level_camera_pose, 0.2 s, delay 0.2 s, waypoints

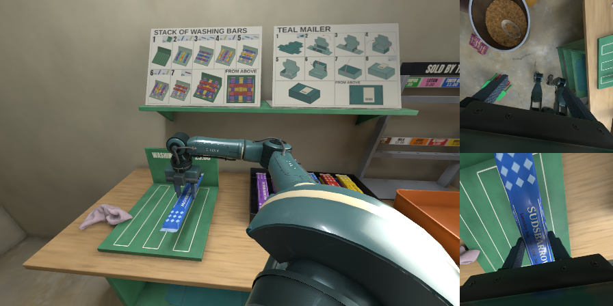R -162 394 447, -1 100 0, 99 1 -10, 47. L -453 144 -53, 0 100 0, 57 0 82, 110. Base. Head -55 26. Camera 505, 0 44 90, 100 0 0
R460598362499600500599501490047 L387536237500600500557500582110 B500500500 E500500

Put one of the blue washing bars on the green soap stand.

R433598365500600501599500488037
